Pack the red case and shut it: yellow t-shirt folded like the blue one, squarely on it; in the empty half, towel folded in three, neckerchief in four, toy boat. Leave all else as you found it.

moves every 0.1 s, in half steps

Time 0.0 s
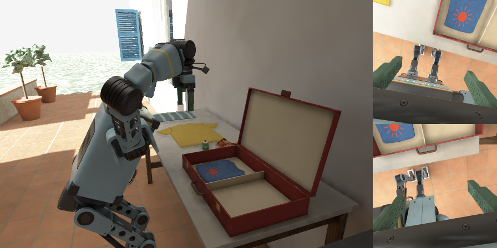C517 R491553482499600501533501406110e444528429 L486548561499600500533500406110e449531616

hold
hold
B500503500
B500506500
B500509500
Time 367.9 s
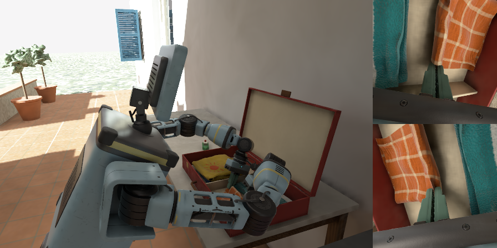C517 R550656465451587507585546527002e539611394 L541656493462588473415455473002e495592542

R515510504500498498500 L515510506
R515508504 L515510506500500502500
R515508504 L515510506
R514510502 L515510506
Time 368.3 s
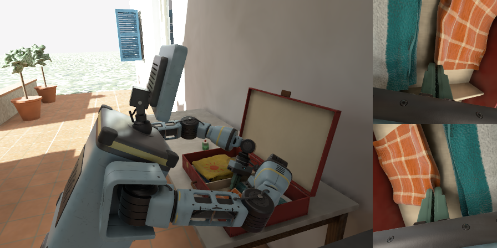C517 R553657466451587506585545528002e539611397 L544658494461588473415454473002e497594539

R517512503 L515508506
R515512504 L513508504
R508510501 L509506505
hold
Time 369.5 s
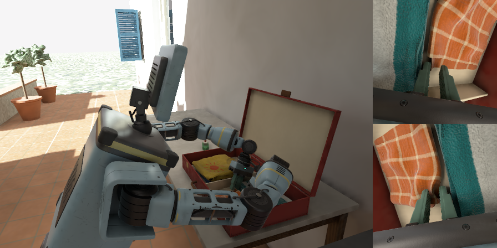C517 R555659466451587506585545527017e539611399 L546659495461588473415454473017e497595537

R500490498 L502490500
R508482499 L507482503
R514474500 L509474507e503482493
R516470499500500500504 L512470510500500500504
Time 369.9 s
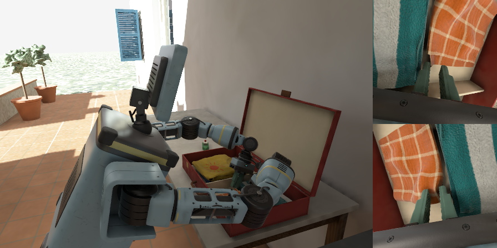C517 R557655466451587506585545528019e539609399 L547654496461588473415454473017e497593537

R518464497 L516464512
R519462495 L514464512
R509464492499500494500e506472489 L503464508503500495500
R494468489498498488503 L489468506507500491503
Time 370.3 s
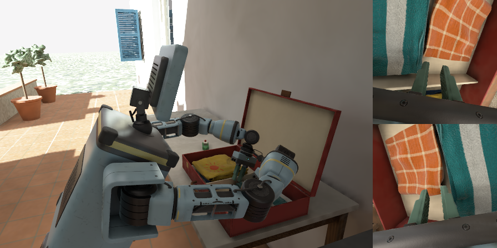C517 R560647465454589506586543528024e540604400 L549647498463589475414457472024e498589536

R485466482495498483500 L479466505510502486500
R483462481497498480500 L475462506510502484500
R482458479497498480500 L471458507512502484500e472446543
R482454479497496478503e504466459 L469454507512502484503
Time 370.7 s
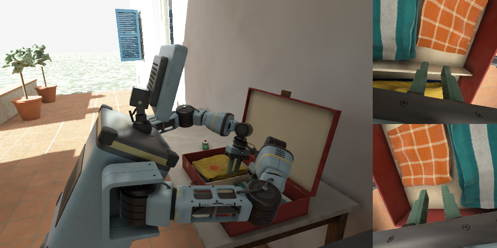C517 R556639460468595503591530528027e541600391 L543639499474595483409470470027e492580546

R480454479495496479500e502458463 L468454505512502484500
R480454477495498479500e500454464 L471456507512502484500
R480456479497498480500e499458468 L473456506512502484500
R483458481497496480503e498464472 L475458506512502484503
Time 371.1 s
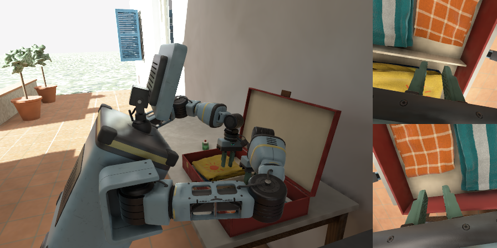C517 R551629455483599499594516529030e542590383 L537629500486599492406484470030e486569552

R485464482495496483500e497460480 L475464506510502488500
R488468486496498486500e497458482 L481470505509502491500
R493482493e496472488 L488482502
R497496496500500498500
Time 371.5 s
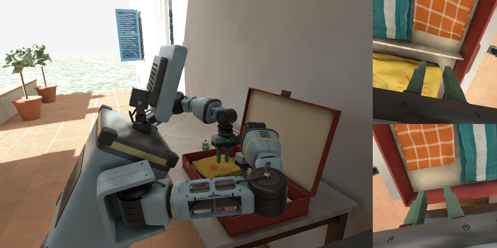C517 R549624453492600497595509530030e541583380 L533623501492600497405491470030e482564555

L504496499500500498500
hold
hold
hold
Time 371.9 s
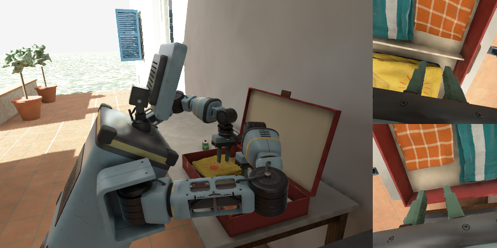C517 R549624453492600497595508530030e541583379 L533624501492600497405491470030e482563555

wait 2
B501500500
B503500500
L500500500 B505499500
B506499500
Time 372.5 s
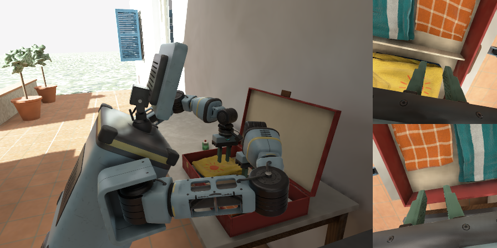C517 R550624453492600497595508530030e542583380 L534624501492600497405492470030e483563555

B507498500
B508498500
B509498500
B510499500
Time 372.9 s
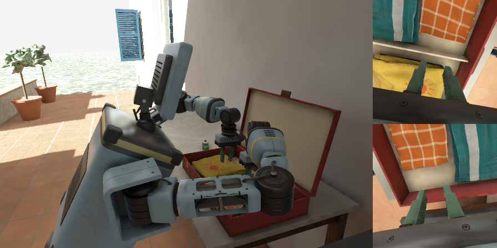C517 R554624453492600497595508530030e545583380 L538624502492600497405491470030e486563555

B510499500
B510498500
B510498500
B510498500
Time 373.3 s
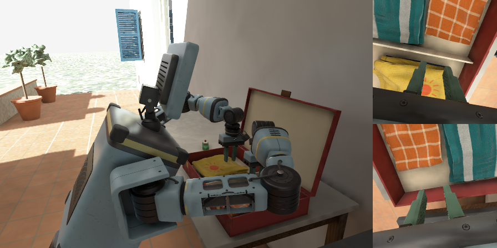C517 R558624454492600497595508530030e550583381 L542624502492600497405491470030e491563556

B510498500
B509498500
B508499500
B506499500
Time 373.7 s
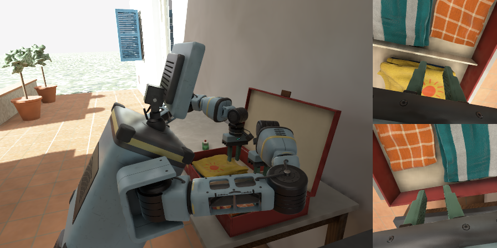C517 R562624454492600497595509530030e554583381 L546624503492600497405491470030e494563557

B505499500
B504499500
B503499500
hold
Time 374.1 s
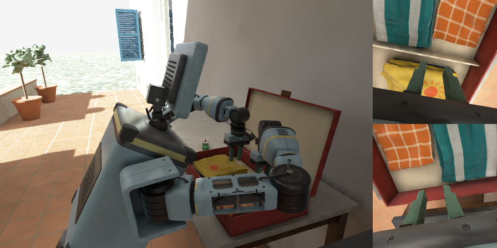C517 R564624455492600497595509530030e556583381 L548624503492600497405491470030e496563557

hold
hold
hold
hold
hold
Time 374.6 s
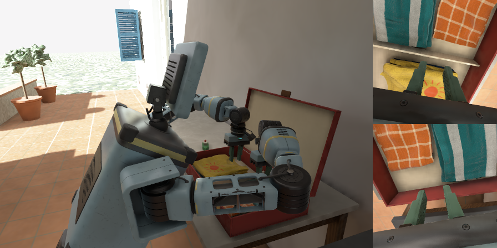C517 R564624455492600497595508530030e556583381 L548624503492600497405491470030e496563557

hold
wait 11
R500496490500504500500 L496500523500494500500
R501494480500506498500 L489498546502490498503
R500492476500508498500 L487498559502486498500
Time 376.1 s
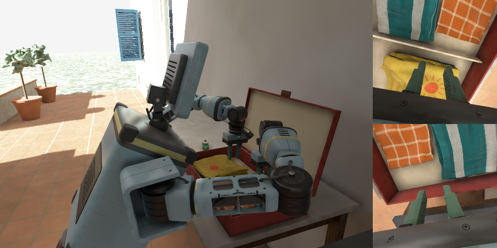C517 R564623452493600497596508528030e555583379 L547624509493600497407493465033e494563560

R498492474502510498500 L486498563502484498503
R500490472502510498500 L486500567502484498500e460498539
R501490469500510498500 L485498571502484498500e457496537
R501490467500512498500 L483498574502482498500e455500538
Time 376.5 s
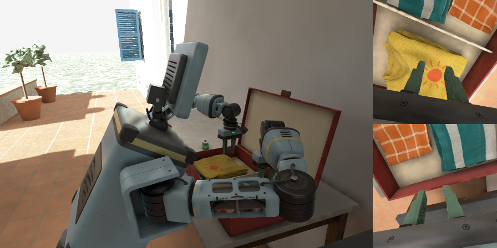C517 R564621446494600499598506520030e554582373 L543624524495600497411495454035e485563569

R501490465500514498500 L482498580502480498504e452506540
R498488464500512498500 L483498582502480498500e451508538
R500488464500512498500 L483498586502480498503e453508534
R500488462500514498500 L482498588504480497500e450508532
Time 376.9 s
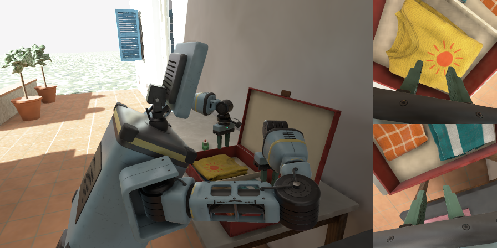C517 R564619438496600499599504510030e552581365 L540623541497600498419497441042e474564577

R500488460502514498500 L480498592504478497500e448510531
R500486460501514496500 L481498594504478497500e448512529
R500488460499516496500 L481500594502476498505e452514526
R502486459500516498500 L481500596502476498500e453516524
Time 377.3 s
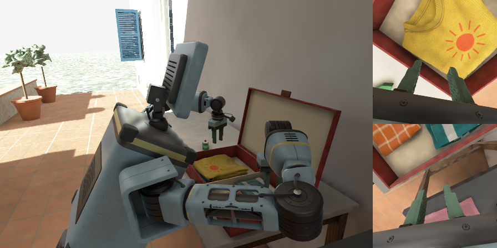C517 R564616429499600500600501499030e549580357 L535623561500600499431499428047e463567583

R500488460500514498500 L481506596502474500500e460516519
R500488460500516498500 L481510598502474500500e466516516
R500486460500516498500 L483510598502474500505e472514513
R498488462500516498500 L483512598500472500500e477512510
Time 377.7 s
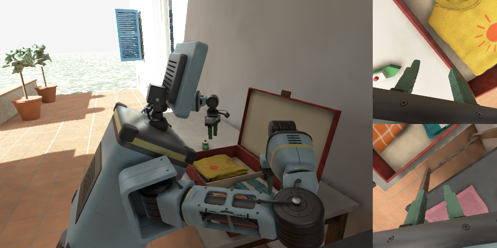C517 R564613420500600500599500488030e546579349 L531625582500600500446500416052e455570587

R496490464500514500500 L485514596500472500503
R497488466500514500500 L487512593502474500500
R497488468500514500500 L486512591502474500500
R495490468500514500500 L486510587500474500500
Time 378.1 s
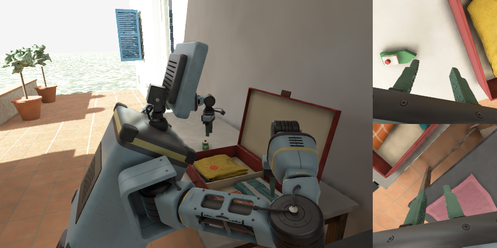C517 R563611413500600500597500477030e542579344 L528628602500600500464500407055e453574588

R495490468500514500500 L486510587500476500504
R497490470500514500500 L487510583502476500500e510504498
R498490472500514502500 L486512579502478500500e516502497
R496492474500512502500 L489512573502478500500e522506497
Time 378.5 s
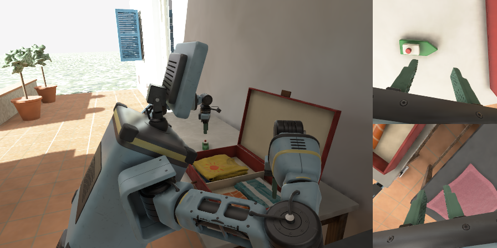C517 R563609407500600501594500467030e539579339 L525630620500600500480500402059e455575588

R496492474500512500500 L490518566500480500503e523512494
R498492476500510500500 L493524556500484500500e525514494
R498492478500510500500 L495530545502486500500e523512494
R497492478500510500500 L498538535502490500500
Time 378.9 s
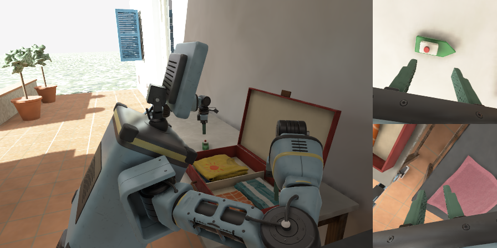C517 R562607402500600501592500460030e536579335 L524636631500600500492500400062e460578587

R497494480500508500500 L500540524502494500500
R498496488 L500528514
L501508504500498500500
L500500500
